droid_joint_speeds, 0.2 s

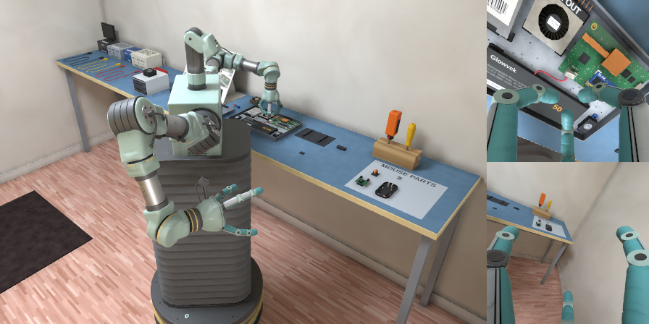R joints 32 136 -108 118 15 96 85, 177 -485 1100, 88 47 -8, 47 -88 -4, 142, tips 0 -82 147, 71 41 147, -71 41 147. L joints 99 90 -108 111 -123 98 13, 338 509 886, 0 0 -100, 93 37 0, 28, tips 0 24 133, 18 -11 133, -18 -11 133. Torso joints 346. Base. Camera 137 -1358 1788, 3 84 -53, 100 -4 -1

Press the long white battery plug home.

[0.00, 0.00, 0.00, 0.00, 0.00, 0.00, 0.00, 0.00, 0.000, 0.000, 0.000, 0.000, 0.000, 0.000, 0.000, 0.000, 0.000, -0.05, -0.01, 0.04, -0.13, 0.06, -0.01, 0.51, 0.84, 0.000, -0.018, -0.012, -0.018, 0.009, -0.012, 0.014, 0.010, -0.010, 0.000, 0.000, 0.000, 0.00]
